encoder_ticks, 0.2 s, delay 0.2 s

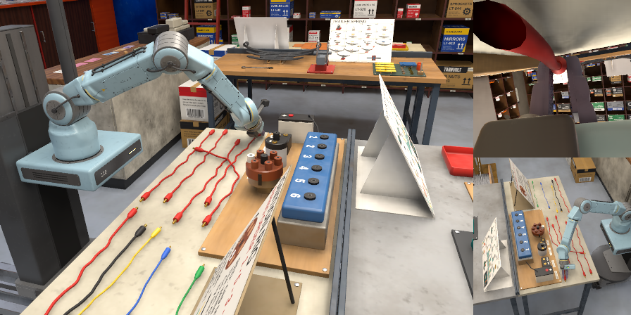R joints -3 61 30 89 52 23 54, 621 350 21, 13 73 -67, -99 17 -1, 14. Torso joints 438. Base. Camera 943 -998 575, -27 86 -43, 96 29 -3
2015,2748,2390,3061,2642,2315,2657,14,438,0,0,2048

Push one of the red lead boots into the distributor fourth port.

1911,2623,2186,3032,2399,2552,2779,0,438,0,0,2048
